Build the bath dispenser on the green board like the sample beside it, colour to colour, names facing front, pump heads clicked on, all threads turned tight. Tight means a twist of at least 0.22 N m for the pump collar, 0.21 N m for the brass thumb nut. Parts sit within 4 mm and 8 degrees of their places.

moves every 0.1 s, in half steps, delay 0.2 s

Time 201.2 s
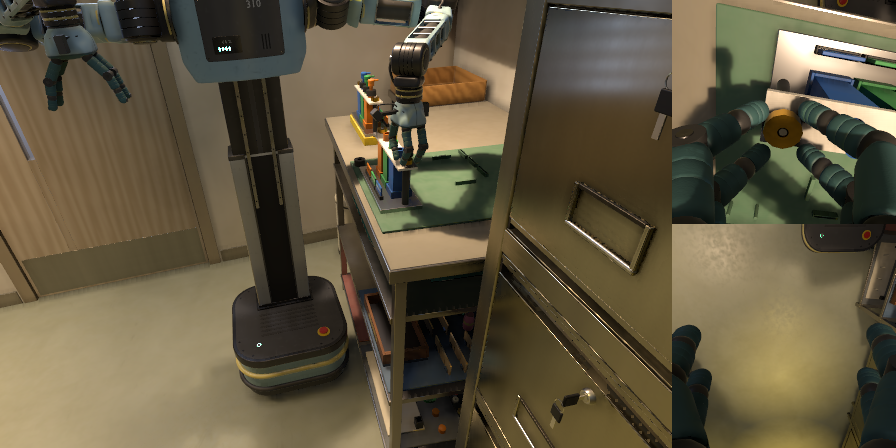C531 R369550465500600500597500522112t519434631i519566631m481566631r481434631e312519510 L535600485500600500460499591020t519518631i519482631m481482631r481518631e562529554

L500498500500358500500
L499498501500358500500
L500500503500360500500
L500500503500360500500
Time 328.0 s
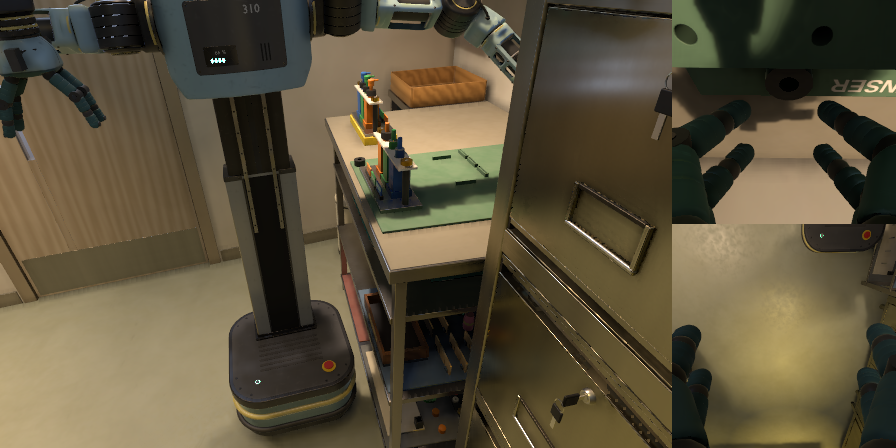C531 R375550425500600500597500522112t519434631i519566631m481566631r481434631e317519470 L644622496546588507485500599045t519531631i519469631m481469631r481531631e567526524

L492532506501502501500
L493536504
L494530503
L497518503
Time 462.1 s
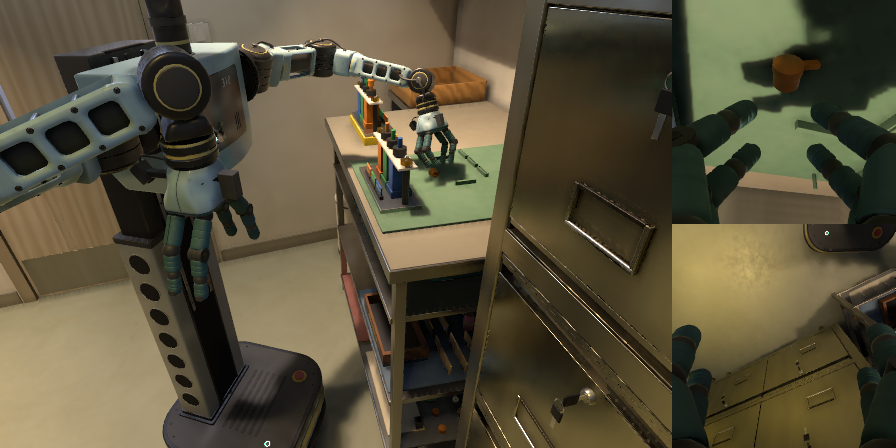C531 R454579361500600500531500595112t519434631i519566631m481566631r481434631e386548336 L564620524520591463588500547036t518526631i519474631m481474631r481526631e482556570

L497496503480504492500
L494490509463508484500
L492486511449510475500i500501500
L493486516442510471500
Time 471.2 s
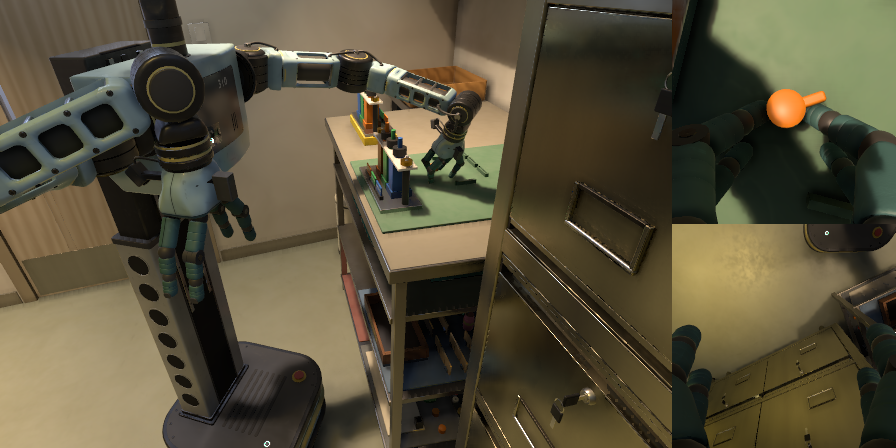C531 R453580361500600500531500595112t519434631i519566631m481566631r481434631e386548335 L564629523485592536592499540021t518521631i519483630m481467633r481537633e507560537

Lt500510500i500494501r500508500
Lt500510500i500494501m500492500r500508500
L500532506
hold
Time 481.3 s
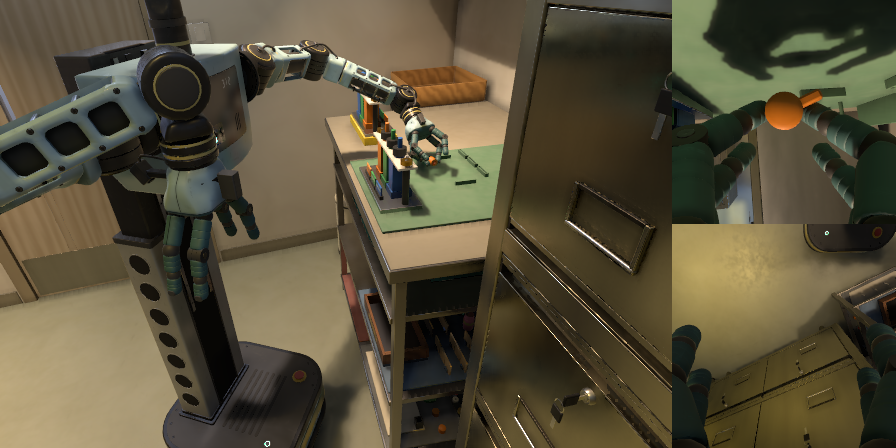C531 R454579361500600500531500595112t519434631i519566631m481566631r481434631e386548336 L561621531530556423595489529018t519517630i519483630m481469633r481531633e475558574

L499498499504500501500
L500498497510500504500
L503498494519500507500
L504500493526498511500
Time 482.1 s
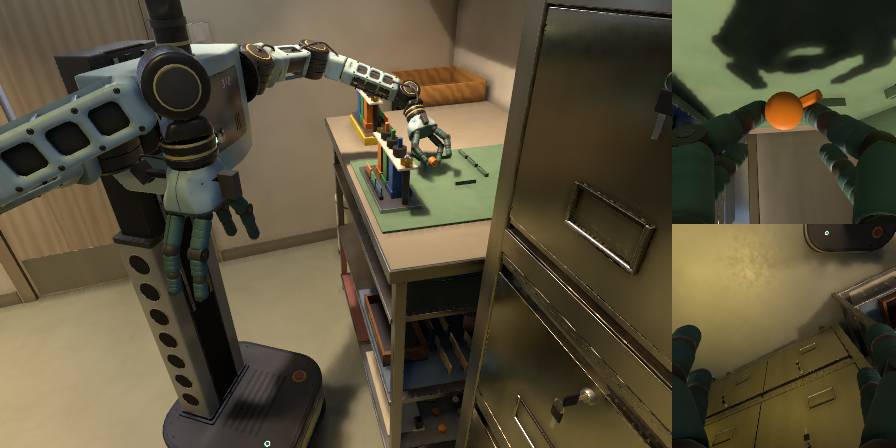C531 R454579361500600500531500595112t519434631i519566631m481566631r481434631e386548336 L562621530527567431596491528018t519517630i519483630m481464633r481536633e476557573

L507500493538498515500
L506502494538498515500
L508502494538496515500
L507504496538496515500
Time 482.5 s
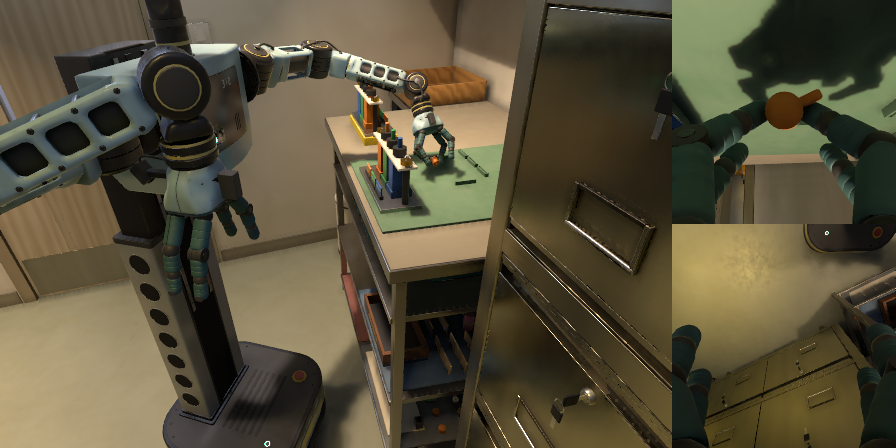C531 R454579361500600500531500595112t519434631i519566631m481566631r481434631e386548336 L563622530521582447596494527018t519517630i519483630m481464633r481536633e479557572

L507502496538498515500e539494471
L506504494538498515500e540498467
L504502496538498515500e543496464
L503504494538496515500
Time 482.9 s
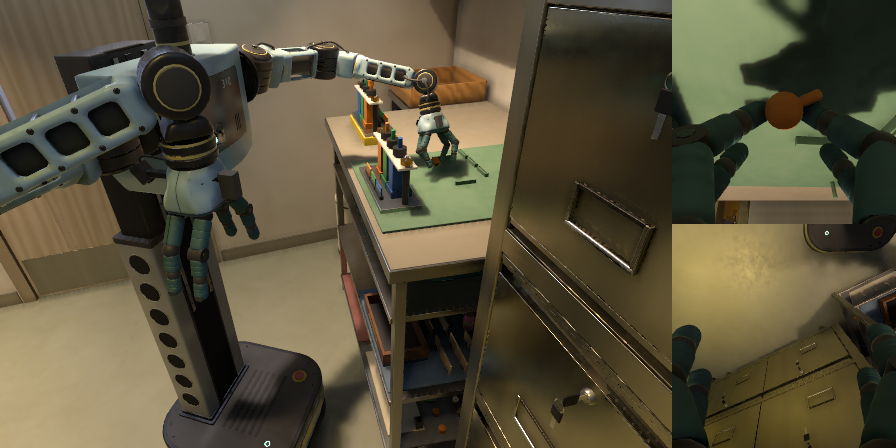C531 R454579361500600500531500595112t519434631i519566631m481566631r481434631e386548336 L565623529513593466596496528018t519517630i519483630m481464633r481536633e485557568

L501504496538498512500
L501506496538498512500
L500506494538498512500
L500508494540496513500
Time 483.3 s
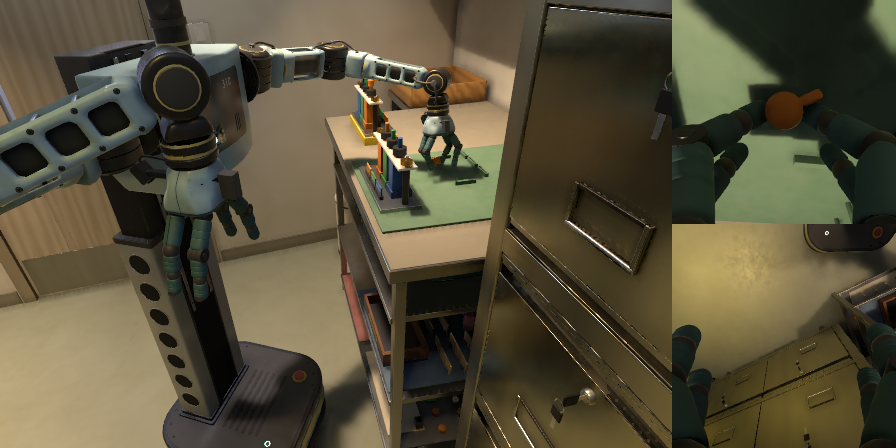C531 R454579361500600500531500595112t519434631i519566631m481566631r481434631e386548336 L566624529506599487596498529018t519517630i519483630m481464633r481536633e491557562

L499510496538496515500
L500514497538496515500
L500516497537498514500
L500518497536498512500
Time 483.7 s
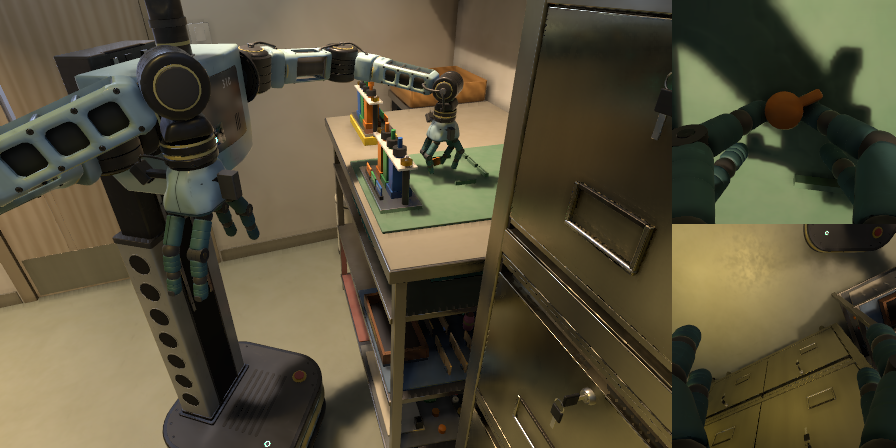C531 R454579361500600500531500595112t519434631i519566631m481566631r481434631e386548336 L566626529498600509595499530018t519517630i519483630m481464633r481536633e498557555

L499522499533498509500
L499524499527498507500
L497520500520500505500
L497516500513500504500m500493500r500507500
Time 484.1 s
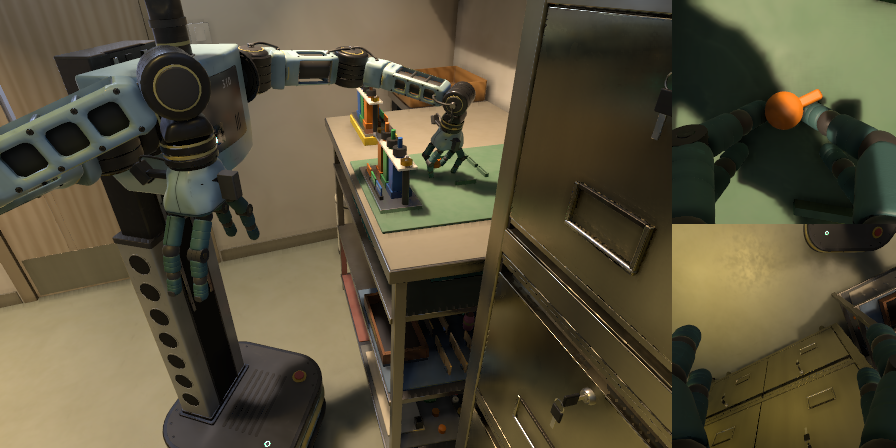C531 R454579361500600500531500595112t519434631i519566631m481566631r481434631e386548336 L566629529489595531595500532018t519517630i519483630m481464633r481536633e504559543

L499518501m500493500r500507500
Lm500493500r500507500
hold
hold
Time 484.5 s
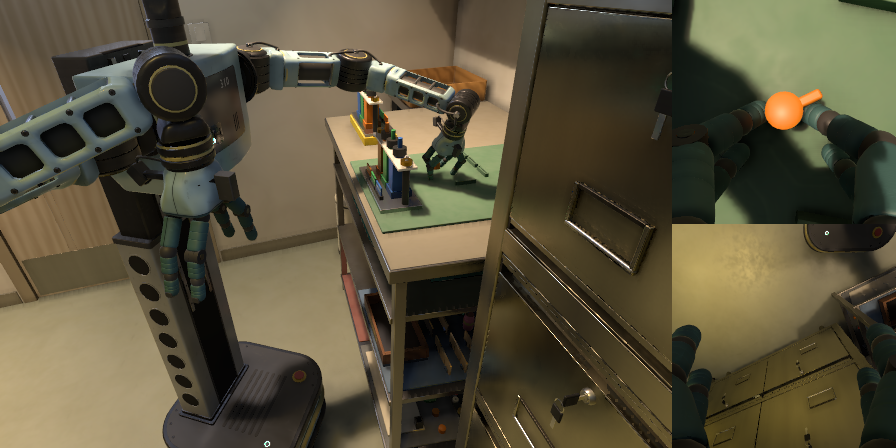C531 R454579361500600500531500595112t519434631i519566631m481566631r481434631e386548336 L565629528488592537595500532018t519517630i519483630m481465632r481538632e506560540

L499510504m500493500r500507500
L499502504
L499496504
L500492503
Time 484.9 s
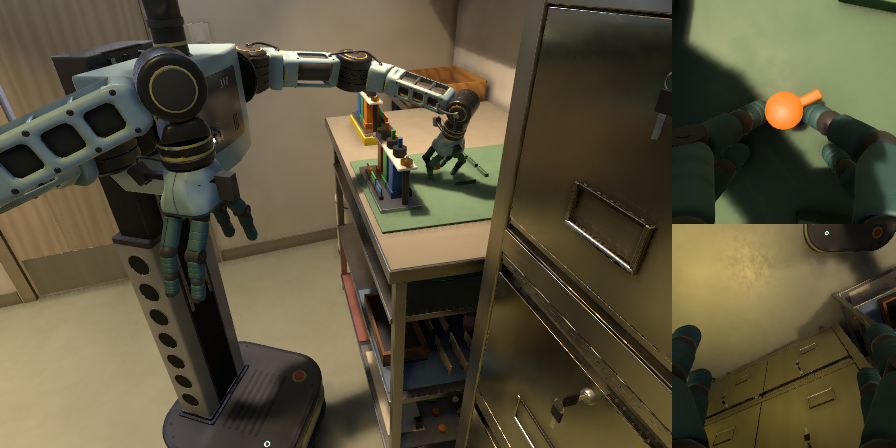C531 R454579361500600500531500595112t519434631i519566631m481566631r481434631e386548336 L565629528488592538595500532018t519517630i519483630m481465631r481538632e506560540

L497490503m500493500r500507500
Lm500493500r500507500
L496494501m500493499r500507499
Lm500493499r500507499
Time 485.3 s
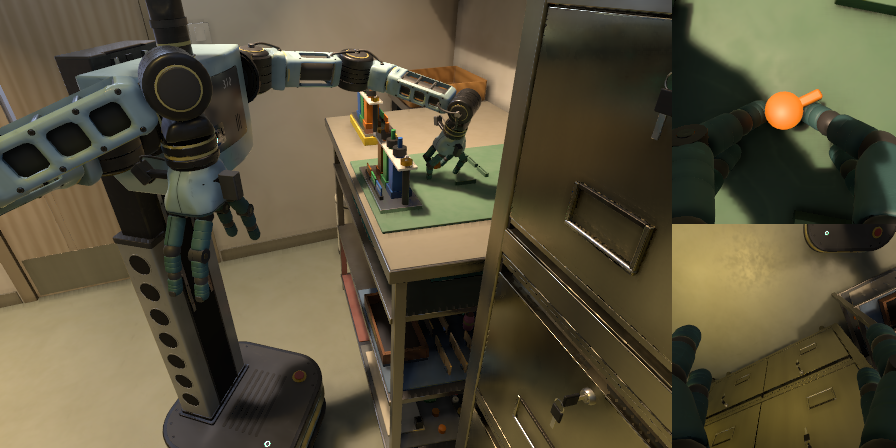C531 R454579361500600500531500595112t519434631i519566631m481566631r481434631e386548336 L566628529487592538595500532018t519517630i519483630m481456632r481546632e506559541

Lm500493499r500507499
hold
hold
Lm500499501
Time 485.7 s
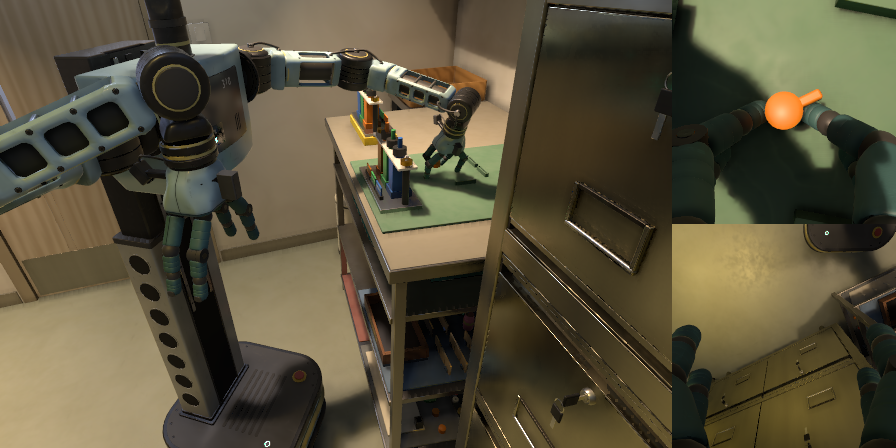C531 R454579361500600500531500595112t519434631i519566631m481566631r481434631e386548336 L566628529487592538595500532018t519517630i519483630m481450631r481552631e506559541

Lm500499501r500503500
Lm500493498r500507498
Lm500493498r500507498
Lm500493498r500507498
Lm500493498r500507498
Lm500493498r500507498
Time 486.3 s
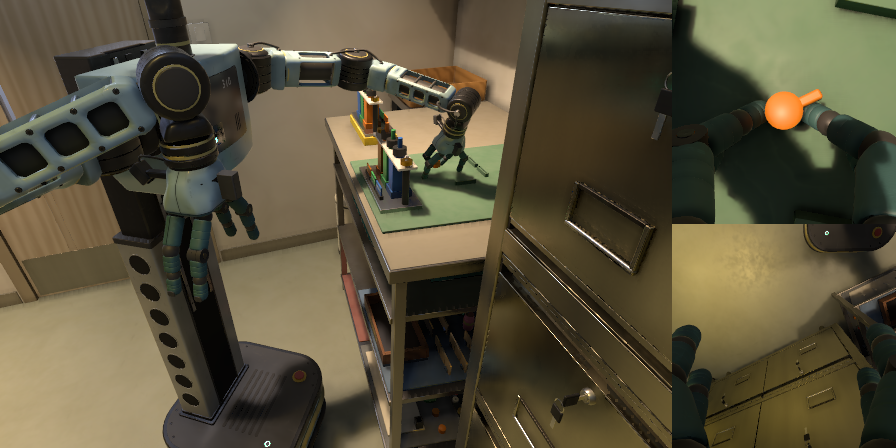C531 R454579361500600500531500595112t519434631i519566631m481566631r481434631e386548336 L566628529487592538595500532018t519517630i519483630m481443630r481559630e506559541

Lm500493498r500507498
Lm500493498r500507498
hold
hold
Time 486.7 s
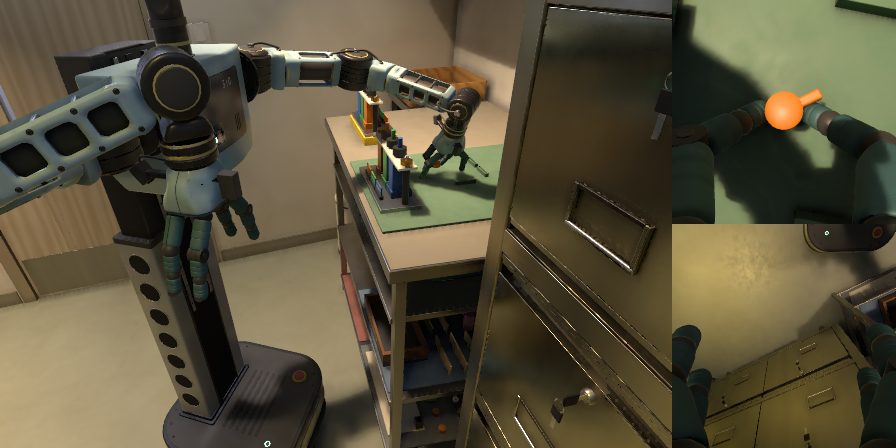C531 R454579361500600500531500595112t519434631i519566631m481566631r481434631e386548336 L566628529487592538595500532018t519517630i519483630m481436628r481566628e506559541

Lm500502502r500498502
Lm500501501r500502500
Lm500495498r500507497
Lm500493497r500507497
Lr500507497
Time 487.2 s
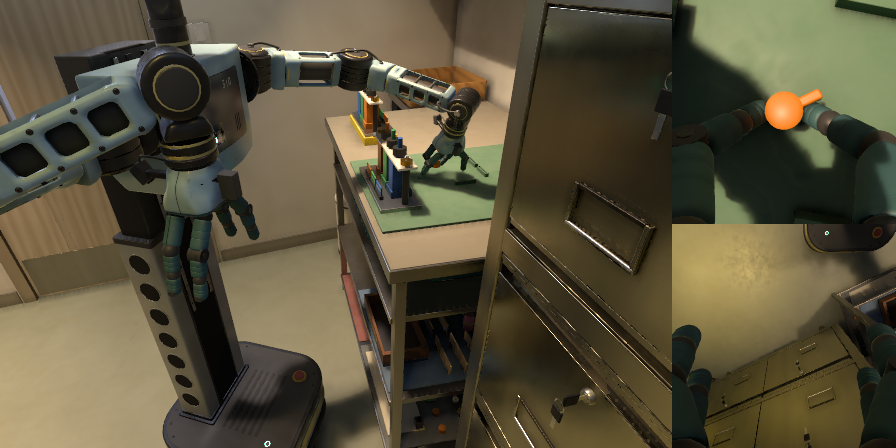C531 R454579361500600500531500595112t519434631i519566631m481566631r481434631e386548336 L566628529487592538595500532018t519517630i519483630m481433628r481570628e506559541

Lm500495498r500506496
Lm500496498r500506496
Lr500506497
Lm500497499r500503499
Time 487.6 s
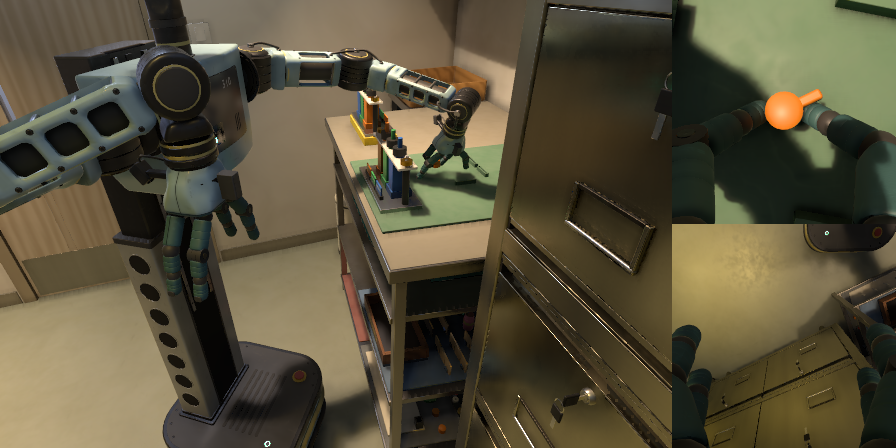C531 R454579361500600500531500595112t519434631i519566631m481566631r481434631e386548336 L566628529487592538595500532018t519517630i519483630m481426625r481579624e506559541

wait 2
Lm500502502r500502499
Lm500497499r500504497
Lr500504497
Lm500495497r500504497
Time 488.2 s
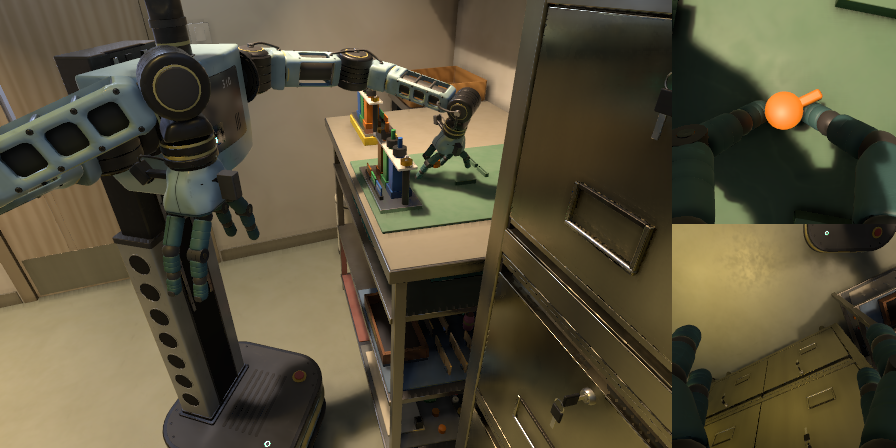C531 R454579361500600500531500595112t519434631i519566631m481566631r481434631e386548336 L566628529487592538595500532018t519517630i519483630m481423624r481584621e506559541

Lm500496497
Lm500496498
Lr500502499
hold
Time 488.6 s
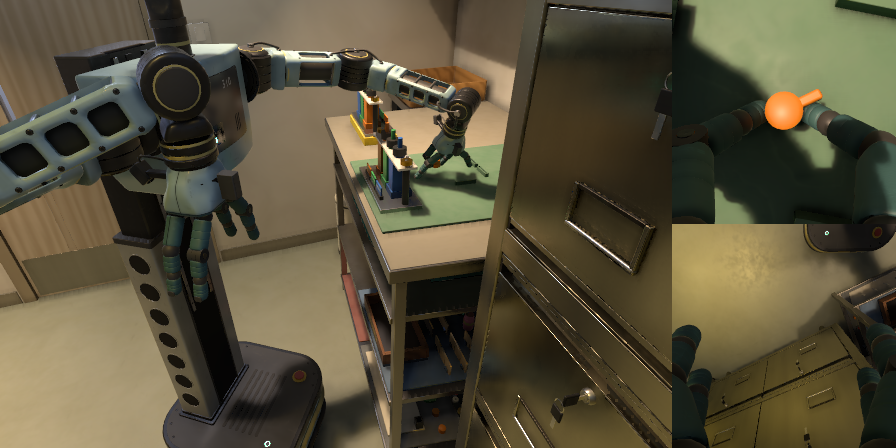C531 R454579361500600500531500595112t519434631i519566631m481566631r481434631e386548336 L566628529487592538595500532018t519517630i519483630m481418621r481588618e506559541

hold
Lm500497498r500503498
hold
Lm500497498
Lm500497498r500502498
Lr500502498
Lm500498498
Lm500498498r500502498
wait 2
L497504500
